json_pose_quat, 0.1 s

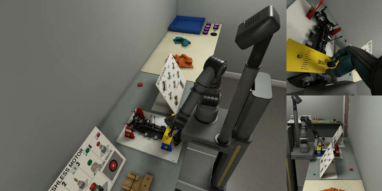R 238 166 129, -17 -24 -96, 85 -53 -2, 33, tips 13 17 105, 18 63 105, 3 62 105. Base. Camera 68 870 1066, 32 -66 -68, -92 -39 -6
{"arm": {"position": [0.238, 0.166, 0.129], "rotation": [0.065, 0.866, 0.478, -0.134], "gripper": 0.033, "thumb": [0.013, 0.017, 0.105], "index": [0.018, 0.063, 0.105], "middle": [0.003, 0.062, 0.105]}, "base": [0.000, 0.000, 0.000]}

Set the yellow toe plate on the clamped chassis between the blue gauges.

{"arm": {"position": [0.239, 0.166, 0.132], "gripper": 0.034, "thumb": [0.012, 0.016, 0.105], "middle": [0.003, 0.063, 0.105]}}
